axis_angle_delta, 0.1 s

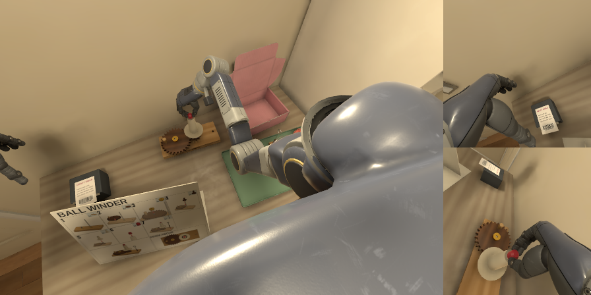R 554 -180 204, 1 0 -100, 49 87 1, 11, tips 16 33 124, 19 61 125, 6 57 125, -10 43 56, -22 42 51. L 509 289 389, 0 0 -100, -100 0 0, 96, tips 15 12 123, 21 -106 124, 4 -106 125, -13 -107 122, -28 -104 102. Base. Head -33 62. Camera 87 -34 795, 39 -26 -88, -55 -84 0

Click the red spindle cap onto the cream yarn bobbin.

right position: 0.0 -0.1 0.2; rotation: -0.38 0.56 -0.73 0.1; gripper: 0.0; thumb: 0.4 3.8 -2.0; index: 0.0 -2.2 -0.9; middle: 0.0 -1.7 -0.9; ring: 0.0 0.0 0.0; little: 0.0 0.0 0.0
left position: 0.0 0.0 0.0; rotation: 0.25 -0.97 0.00 0.1
base: 0.0 0.0 0.0
